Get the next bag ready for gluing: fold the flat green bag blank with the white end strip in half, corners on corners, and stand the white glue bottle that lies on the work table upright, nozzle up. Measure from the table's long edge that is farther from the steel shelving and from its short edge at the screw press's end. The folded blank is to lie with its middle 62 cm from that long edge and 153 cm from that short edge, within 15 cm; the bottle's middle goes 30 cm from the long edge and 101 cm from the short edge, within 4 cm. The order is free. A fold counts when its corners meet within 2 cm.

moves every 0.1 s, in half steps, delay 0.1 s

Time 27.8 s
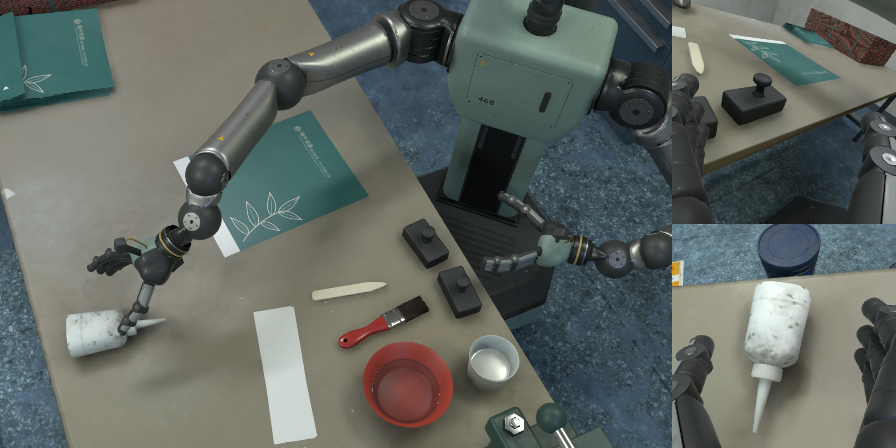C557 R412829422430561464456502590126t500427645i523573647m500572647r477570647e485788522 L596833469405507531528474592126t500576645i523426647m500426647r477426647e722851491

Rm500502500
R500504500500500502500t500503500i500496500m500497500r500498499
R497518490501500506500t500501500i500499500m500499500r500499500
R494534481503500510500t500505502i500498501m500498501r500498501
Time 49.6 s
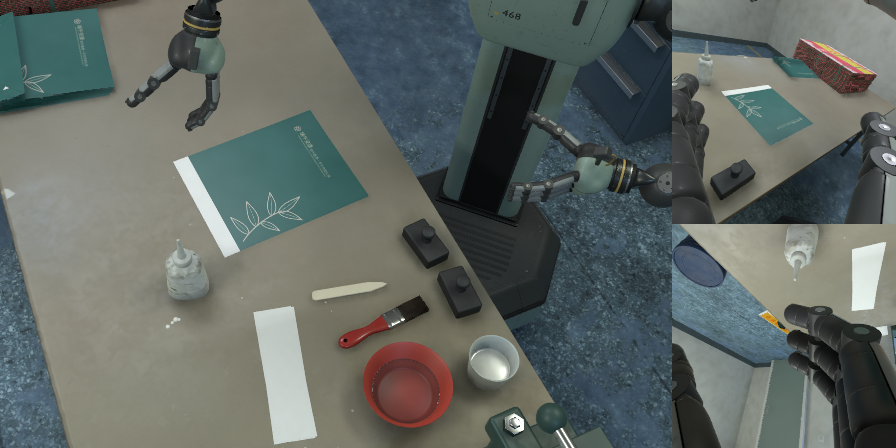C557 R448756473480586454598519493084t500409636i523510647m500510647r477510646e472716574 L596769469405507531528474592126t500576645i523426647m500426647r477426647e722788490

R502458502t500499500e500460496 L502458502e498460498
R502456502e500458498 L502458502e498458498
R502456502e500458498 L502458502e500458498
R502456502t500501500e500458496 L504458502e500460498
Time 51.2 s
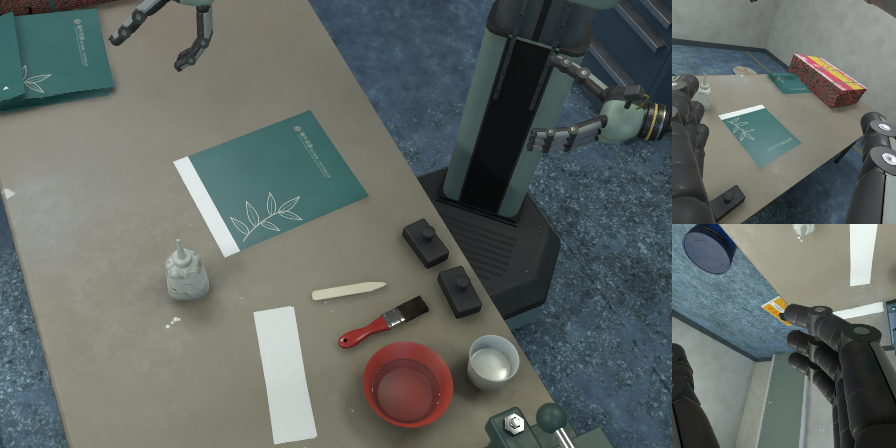C557 R448721472480586454598519493084t500408636i523510647m500510647r477510646e472681574 L596734469405507531528474592126t500576645i523426647m500426647r477426647e722752491

R502488504e500492496 L502490502e498492498
Re500498496
Rt500499500
hold
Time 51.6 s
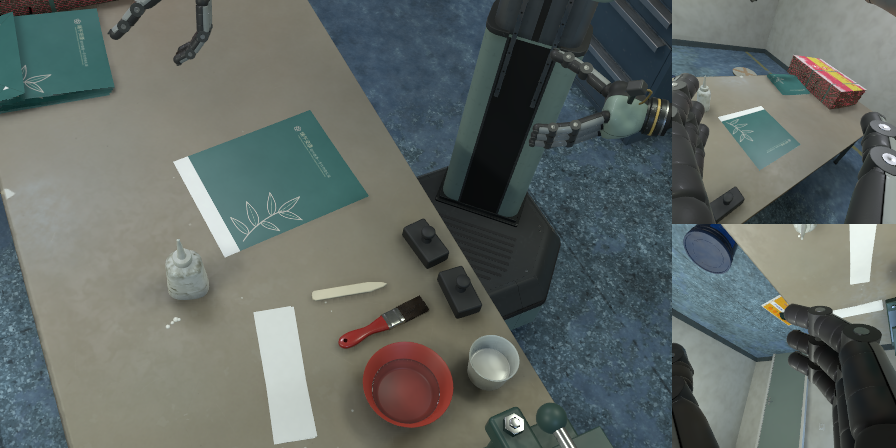C557 R448720473480586454598519493083t500409636i523510647m500510647r477510646e471680574 L596733469405507531528474592126t500576645i523426647m500426647r477426647e722751491

hold
Rt500505503
Rt500501501
hold
Rt500498499
Rt500500499
hold
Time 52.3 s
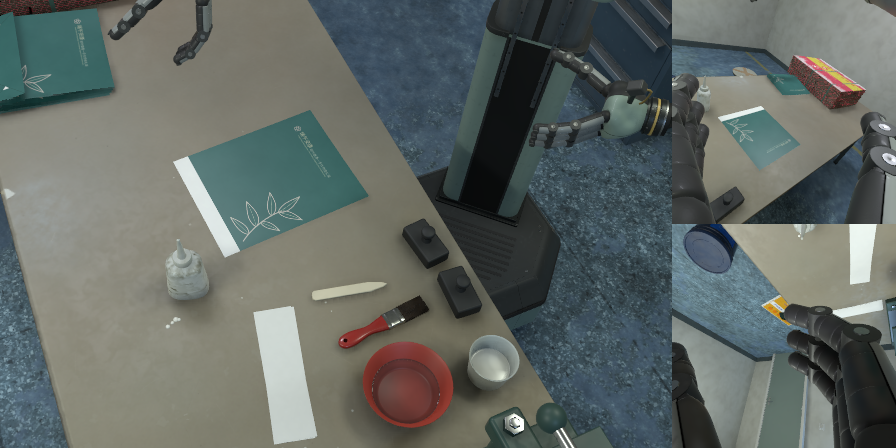C557 R448720473480586454598519493083t500409637i523510647m500510647r477510646e471680574 L596733469405507531528474592126t500576645i523426647m500426647r477426647e722751491

hold
Rt500499499
Rt500500501
hold
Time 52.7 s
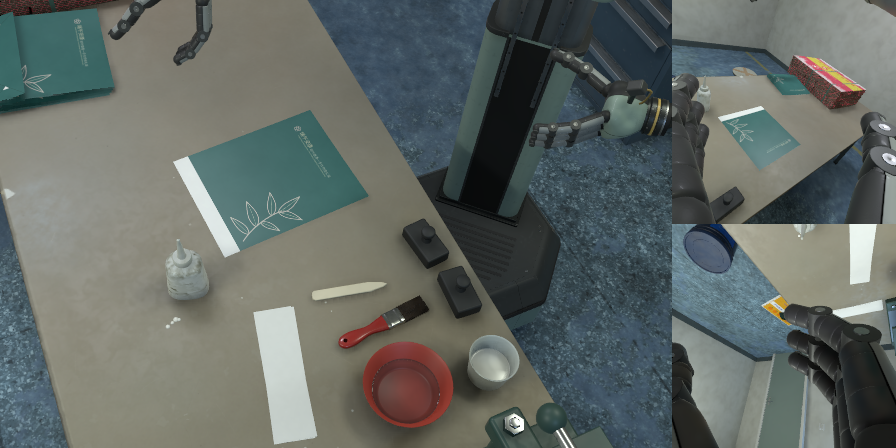C557 R448720473480586454598519493083t500409636i523510647m500510647r477510646e471680574 L596733469405507531528474592126t500576645i523426647m500426647r477426647e722751491

Rt500499500
Rt500500499
Rt500501500
R504500502t500501500
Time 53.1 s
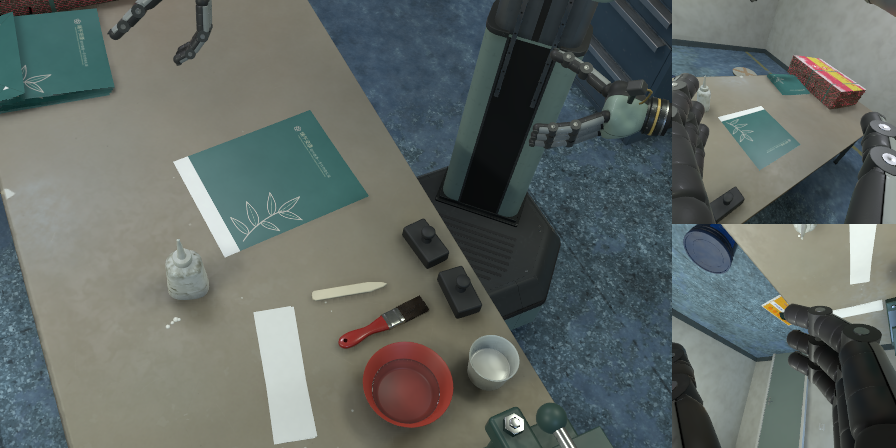C557 R448720473480586454598519493083t500409637i523510647m500510647r477510646e471680574 L596733469405507531528474592126t500576645i523426647m500426647r477426647e722751491

R504504500500502498500t500499499
R504508500500504498500t500499500
R504514498500506498500
R506522497500508498500t500499500
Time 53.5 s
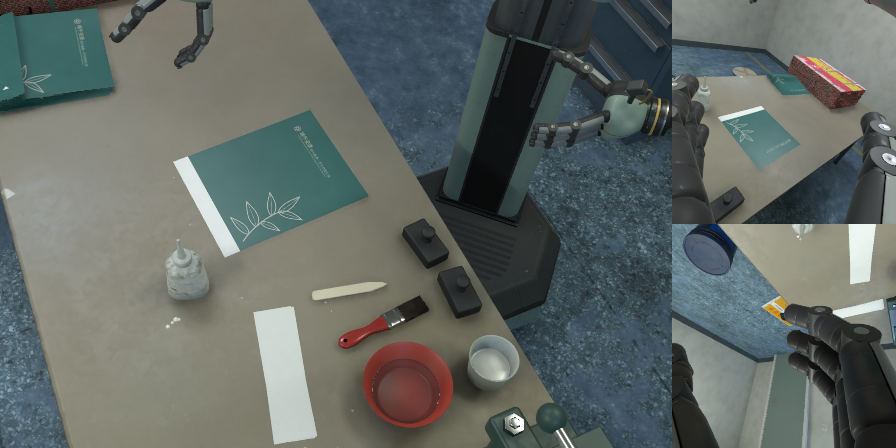C557 R448722472480587454598518490084t500409636i523510647m500510647r477510646e471681574 L596733469405507531528474592126t500576645i523426647m500426647r477426647e722751491

R507528495500512496500t500501500
R507534495500514496500
R509538495499516494500t500501500
R511544495499518494500t500499499e497522490
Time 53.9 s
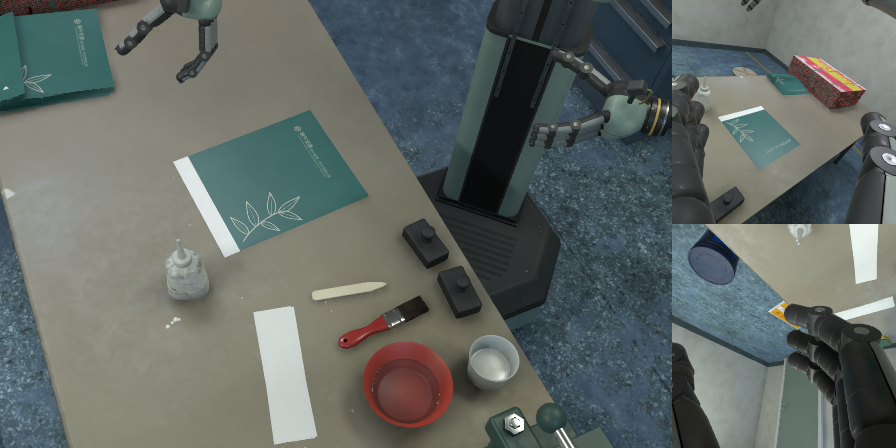C557 R449731470478587457597513478083t500410637i523510647m500510647r477510646e471682573 L596733469405507531528474592126t500576645i523426647m500426647r477426647e722751491

R513550494499520494500t500499500
R514556496499522492500
R516558498499524492500t500499500
R518564500497526490500t500501500e497528492
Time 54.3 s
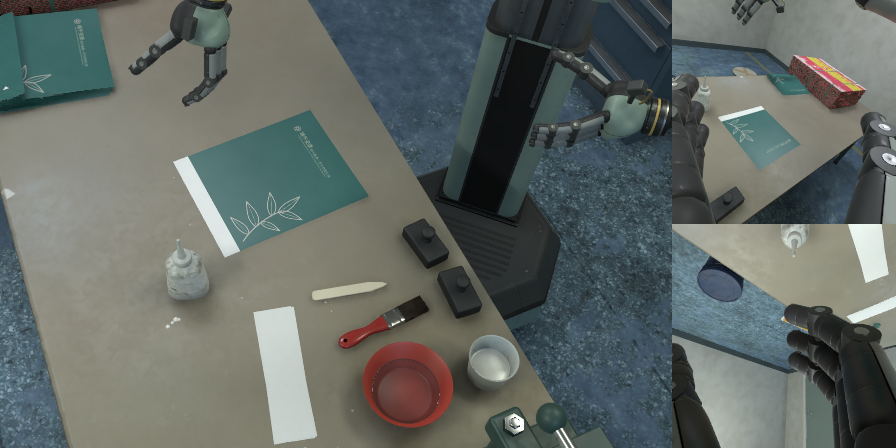C557 R452742469476588460593509464084t500408636i523510647m500510647r477510646e471687571 L596733469405507531528474592126t500576645i523426647m500426647r477426647e722751491

R522570501497528490500e497536494
R525572505497528490500e499530494
R527574507495530489500t500499500e500530496 Le498504496
R529574511495532489500e500530498 L502498502
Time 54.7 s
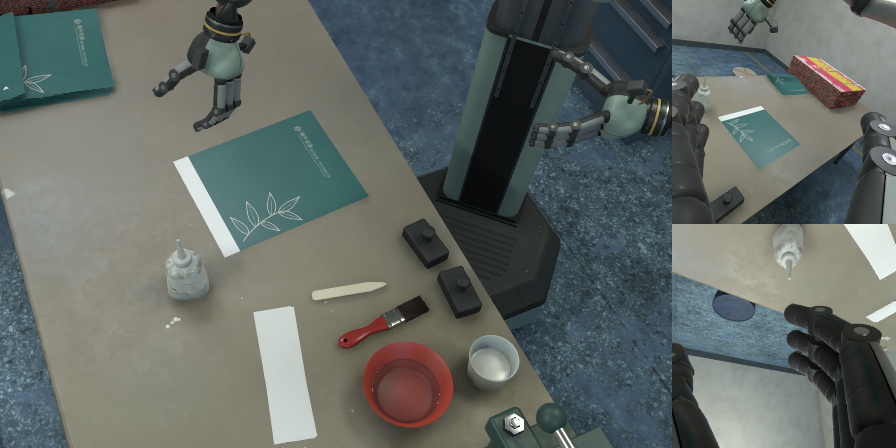C557 R457759470475589462583500444083t500409636i523510647m500510647r477510646e470694570 L596733469405507531528473592126t500576645i523426647m500426647r477426647e722751491

R532578516495534489500e502530498
R534578518494534487500e500534502
R537578522492536487500e504536500
R537576526492538487500e503536506
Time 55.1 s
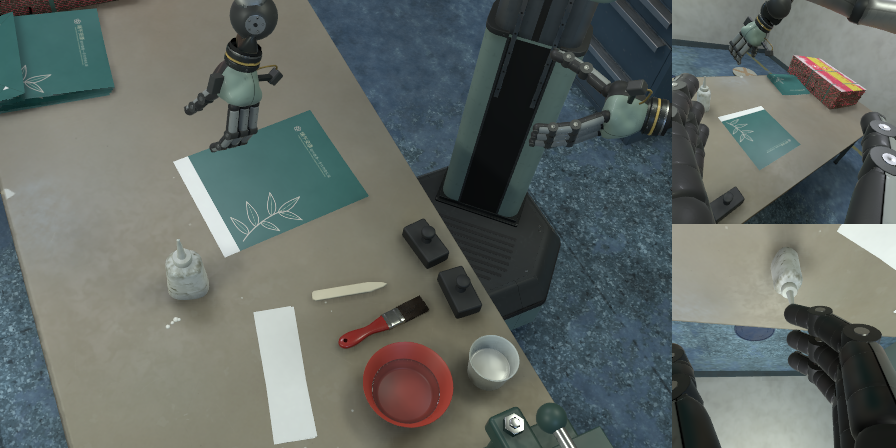C557 R465779474474590466561488422084t500408636i523510647m500510647r477510646e471701571 L596733469405507531528474592126t500576645i523426647m500426647r477426647e722751491

R540578531492540485500e505536505
R542576535492540485500e505538509
R545574541492540485500e505532511
R545568543492540487500e506532513
